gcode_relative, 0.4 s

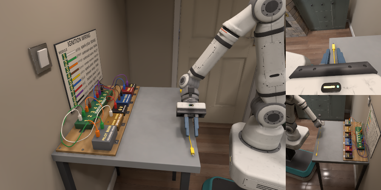R 333 217 900, -23 79 -57, 96 28 1, 22. Base. Camera 279 785 1350, 36 -81 -46, -92 -39 -4

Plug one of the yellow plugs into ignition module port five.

G91 G1 X-6.9 Y23.6 Z-11.9 A0.0 B0.0 C0.5 S21.5
